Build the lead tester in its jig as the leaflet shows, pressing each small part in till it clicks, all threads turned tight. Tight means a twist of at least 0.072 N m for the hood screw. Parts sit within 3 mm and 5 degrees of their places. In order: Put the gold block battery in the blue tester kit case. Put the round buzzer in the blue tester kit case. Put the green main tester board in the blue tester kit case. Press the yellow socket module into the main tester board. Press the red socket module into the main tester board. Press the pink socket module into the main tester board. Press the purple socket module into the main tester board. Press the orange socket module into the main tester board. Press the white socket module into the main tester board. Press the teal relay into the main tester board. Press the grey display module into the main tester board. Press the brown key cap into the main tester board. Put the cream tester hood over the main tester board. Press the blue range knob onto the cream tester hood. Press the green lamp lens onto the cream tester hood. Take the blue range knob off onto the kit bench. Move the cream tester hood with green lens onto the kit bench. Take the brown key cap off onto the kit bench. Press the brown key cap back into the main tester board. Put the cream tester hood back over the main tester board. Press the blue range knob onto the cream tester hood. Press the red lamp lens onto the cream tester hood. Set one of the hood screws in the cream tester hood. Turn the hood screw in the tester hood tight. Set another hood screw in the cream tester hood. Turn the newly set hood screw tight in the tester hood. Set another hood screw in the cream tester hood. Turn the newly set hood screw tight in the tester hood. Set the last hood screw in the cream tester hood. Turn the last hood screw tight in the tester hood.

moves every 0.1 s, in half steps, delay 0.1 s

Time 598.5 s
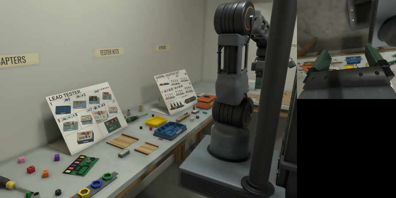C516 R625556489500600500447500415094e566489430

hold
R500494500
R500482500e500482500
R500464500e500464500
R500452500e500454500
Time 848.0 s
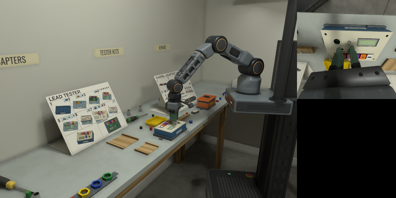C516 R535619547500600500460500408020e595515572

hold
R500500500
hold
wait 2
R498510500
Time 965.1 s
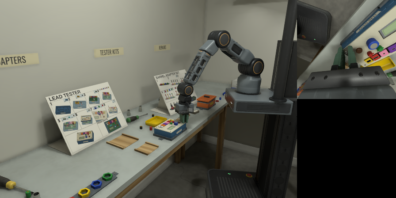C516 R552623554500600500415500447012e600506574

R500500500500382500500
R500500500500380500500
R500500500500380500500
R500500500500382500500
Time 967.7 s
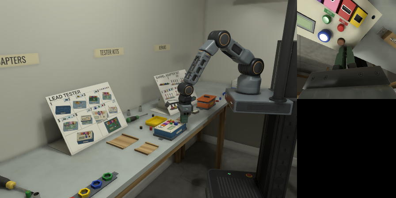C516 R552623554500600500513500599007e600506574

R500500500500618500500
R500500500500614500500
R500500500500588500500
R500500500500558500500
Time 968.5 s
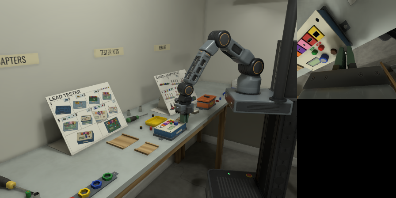C516 R552623554500600500591500541007e600506574

R500500500500486500500
R500500500500470500500
hold
hold
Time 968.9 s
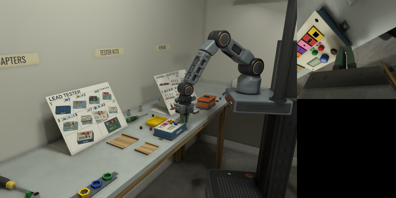C516 R552623554500600500587500550007e600506573

hold
R500500500500528500500
R500500500500554500500
R500500500500562500500
R500500500500558500500
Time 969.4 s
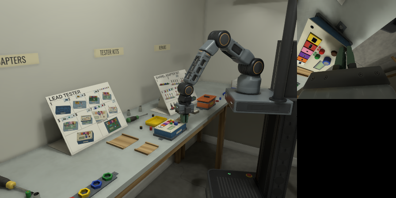C516 R553623554500600500599500516007e600506573

R500500500500546500500
R498500500500534500500
R498500500500522500500
R498500500500514500500
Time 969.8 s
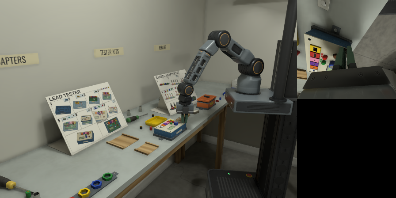C516 R553623554500600501600500495007e600506573

hold
hold
R500500500500500502510
R500500500500500502506
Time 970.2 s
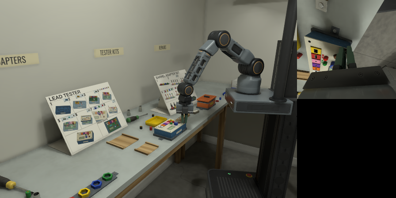C516 R553623554500600501600500492007e600506573

hold
hold
hold
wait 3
R499478510
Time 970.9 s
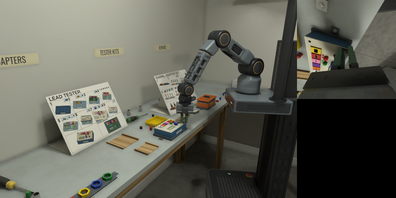C516 R553623554499600501600501492013e600506573

R500460524500502500500
R504464550500510500500
R509484571500520498500
R506496579500528498500
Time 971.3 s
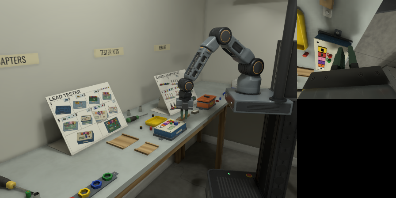C516 R553617564500600500599500485013e602500580

R506502575500532500510
R506506573500536500500
R506510573500536500500
R505510571500534500500
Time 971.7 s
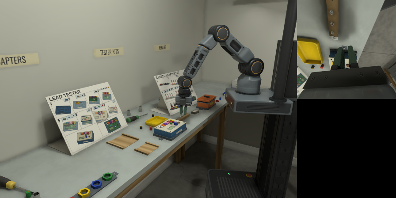C516 R555618580500600500592500460013e601499588

R505510567500532500500
R505512561500526498500
R506516553500520498500
R503518538
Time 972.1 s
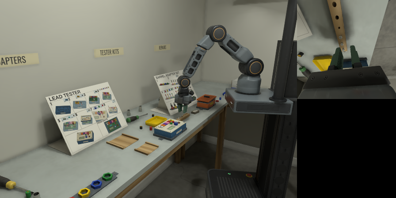C516 R556621593501600500582499443023e600499595

R502518524
R501512510
hold
R500500500
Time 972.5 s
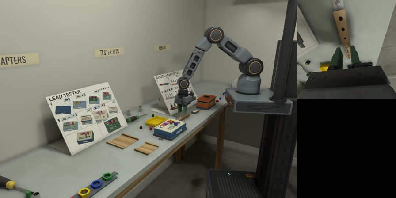C516 R556624596501600500581499442023e599501597

hold
hold
R500514500
R502526500500502502500
R502526500
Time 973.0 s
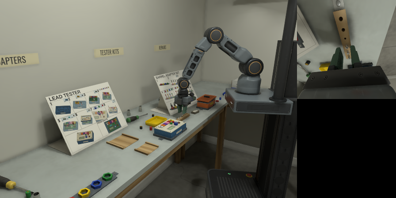C516 R556626596501600500581499442023e597503597

R500520500
hold
R500504500
hold
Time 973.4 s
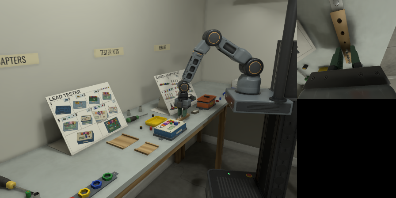C516 R556629596500600500581500441023e596504597

hold
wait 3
R500500500502500500477
hold
R500500500500500500500
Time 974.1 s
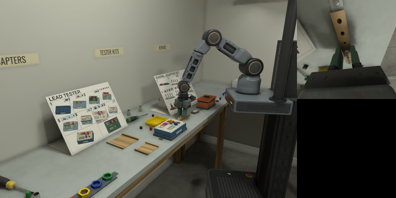C516 R556629596500600501581501441023e596505597

hold
hold
hold
hold
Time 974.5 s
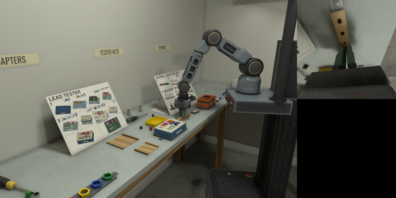C516 R556629596500600500581500441008e596505597

hold
hold
hold
R500484500
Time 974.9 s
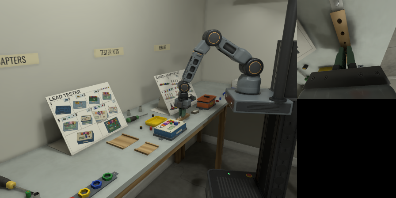C516 R556629596500600500581500441008e596505597

R500468500
R500460500
R498460498500498500500
R491456487500488500500
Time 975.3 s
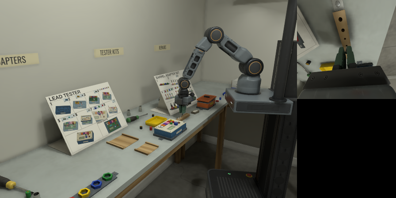C516 R556620596500600500582501443008e600499597

R484456477500476500500
R478466472500460500500
R478480474500446500500
R480488474500440500500
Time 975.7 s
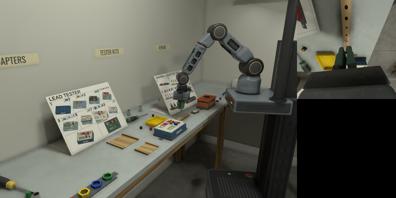C516 R552614591500600500594501467008e602496594

R480492472500440500500
R478494472500440500500
R478494472500438500500
R480494472500438500500
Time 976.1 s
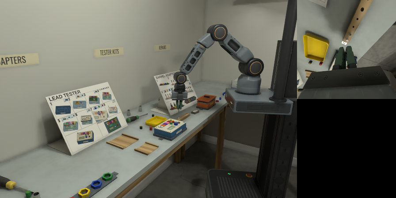C516 R547613584500600500599500517008e601498591

R480494472500440500500
R478496472498440500500
R478496472498440500500
R480496472500438500500
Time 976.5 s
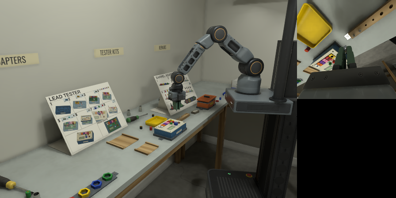C516 R543612578500600500581500558008e600500588

R480496472500438500500
R478498474500440500500
R478498474500442500500
R480498472500450500500
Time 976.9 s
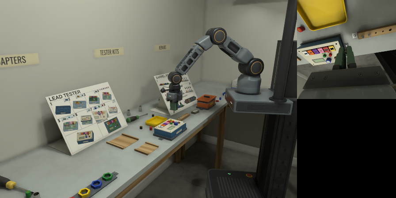C516 R538611572500600500549500587008e598503586

R480500472500460500500
R480506474500476502500
R485514481
R493510489498498500500
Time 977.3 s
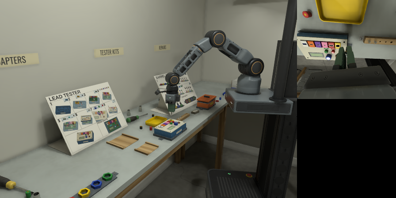C516 R535613567500600500535500594008e596507583

hold
hold
R500500500
hold
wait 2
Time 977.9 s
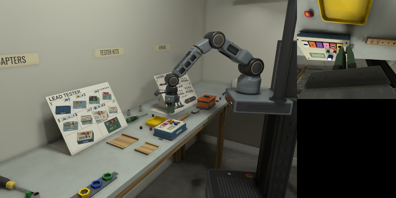C516 R534613567500600499535500594008e596508583

R498512500
R498522500496502502500
R498524500496502504500
R498518502
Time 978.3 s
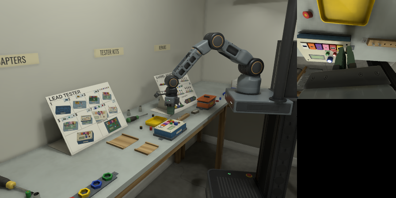C516 R534616567499600498536503593008e595509583

R500510500498500502500
hold
hold
hold
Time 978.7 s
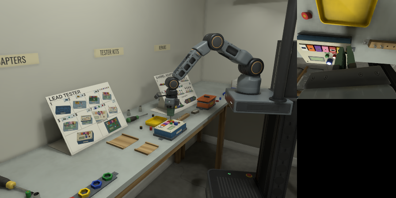C516 R534618567498600497536504593008e595510583

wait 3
R500502502
hold
R500504502500500498500
R502504500
